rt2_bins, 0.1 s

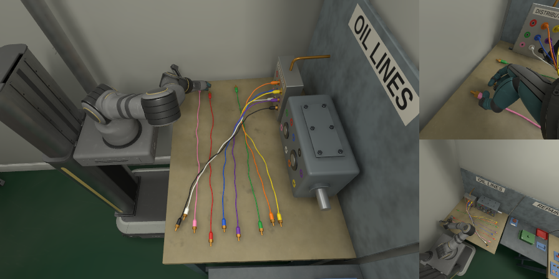R 353 267 19, 1 54 -84, 100 -2 0, 6, tips 15 26 90, 15 53 91, 6 36 62. Base. Camera 431 -516 810, -5 54 -84, 100 -1 -7

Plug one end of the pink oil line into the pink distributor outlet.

0 127 128 124 128 128 128 232 128 125 130 128 131 130 128 128 128 128 128 128
